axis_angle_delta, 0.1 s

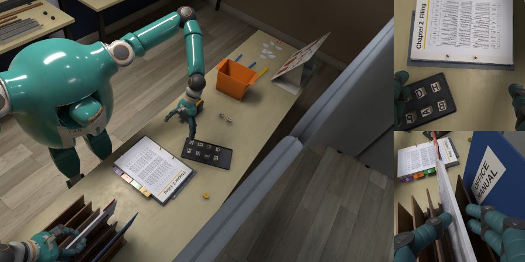R 526 -228 236, 0 68 -73, 100 -4 -4, 18, tips 0 -18 146, 12 17 147, -12 17 147. L 331 343 174, 9 -35 -93, -97 -22 -1, 126, tips 0 75 145, 12 -74 147, -12 -74 147. Base. Camera 870 -216 1152, -38 49 -78, 65 75 15

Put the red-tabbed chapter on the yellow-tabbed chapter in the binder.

right position: -0.1 0.0 -0.4; rotation: -0.98 0.20 0.08 0.2; gripper: 0.7; thumb: 0.0 0.6 0.0; index: 0.0 -0.5 0.0; middle: 0.0 -0.6 0.0
left position: 0.0 0.0 0.0
base: 0.0 0.0 0.0
